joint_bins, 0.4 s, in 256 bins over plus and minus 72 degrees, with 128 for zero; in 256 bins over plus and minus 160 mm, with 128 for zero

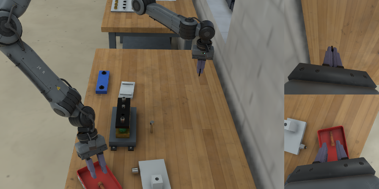R joints 40 58 -100 83 -5 -32 -69, 426 -419 77, 46 -12 -88, -26 -97 0, 30. L joints -9 0 -3 99 41 -90 89, 360 280 142, 0 0 -100, -80 -60 0, 5. Torso joints 730. Base. Camera 991 -834 963, -53 59 -62, 73 68 2

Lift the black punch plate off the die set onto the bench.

132 134 138 157 96 112 158 189 128 128 128 128 128 128 128 0 127 128 128 128
